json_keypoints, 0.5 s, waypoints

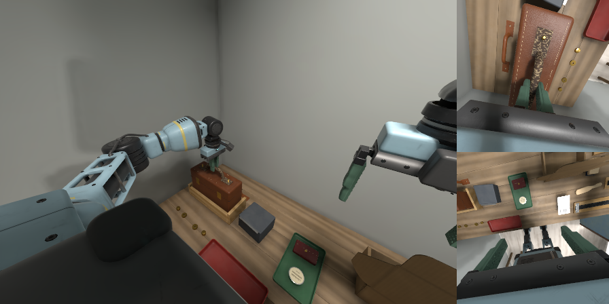R 360 -44 469, 0 0 -100, 0 -100 0, 110. L 509 470 224, 0 0 -100, -100 4 0, 14. Base. Camera 94 56 659, 67 53 -51, 62 -78 0
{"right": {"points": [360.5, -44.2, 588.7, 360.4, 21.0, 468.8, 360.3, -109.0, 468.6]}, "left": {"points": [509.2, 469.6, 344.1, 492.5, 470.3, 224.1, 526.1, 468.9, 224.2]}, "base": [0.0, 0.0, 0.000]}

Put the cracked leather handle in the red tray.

{"right": {"points": [360.5, -44.1, 588.7, 360.4, 21.0, 468.8, 360.3, -109.0, 468.6]}, "left": {"points": [502.7, 462.1, 379.1, 492.6, 462.4, 259.1, 512.7, 461.6, 259.1]}, "base": [-0.1, 0.0, 0.000]}
